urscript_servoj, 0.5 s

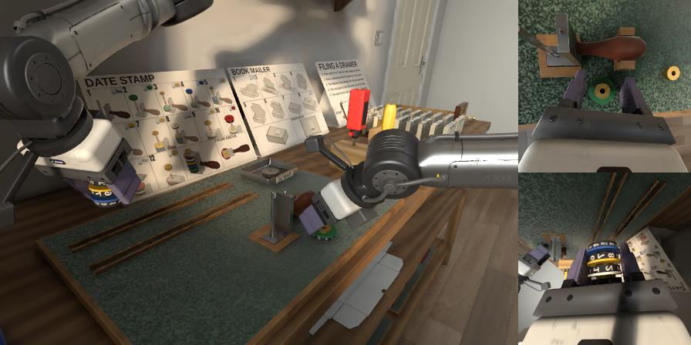R joints 63 14 -84 44 75 -104 4, 561 -201 979, -49 -25 -84, 46 -89 0, 46. L joints 24 25 -79 99 52 -46 143, 272 -42 873, -11 -63 -77, -99 16 0, 56. Torso joints 550. Base. Camera 719 208 1157, -69 -62 -37, -67 74 1
servoj([1.0972, 0.2379, -1.4713, 0.7616, 1.3004, -1.8071, 0.0747]) # right
rq_move(132) # right
servoj([0.4115, 0.4404, -1.3775, 1.7305, 0.9013, -0.7956, 2.4931]) # left
rq_move(104) # left
set_torso([0.550])
set_base([0.000, 0.000, 0.0000])

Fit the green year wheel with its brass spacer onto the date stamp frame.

servoj([1.0980, 0.2377, -1.4712, 0.7609, 1.3005, -1.8080, 0.0741]) # right
rq_move(152) # right
servoj([0.4059, 0.4403, -1.3804, 1.7016, 0.9159, -0.7737, 2.4639]) # left
rq_move(103) # left
